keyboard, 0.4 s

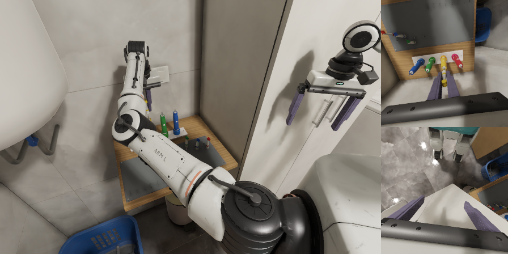R 396 361 452, 0 100 0, -98 0 21, 128. L -195 434 651, -8 98 16, -91 0 -41, 14. Base. Camera 631, 0 64 77, 100 0 0

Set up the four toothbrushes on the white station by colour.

L> a1 f13 w1 l1 x14
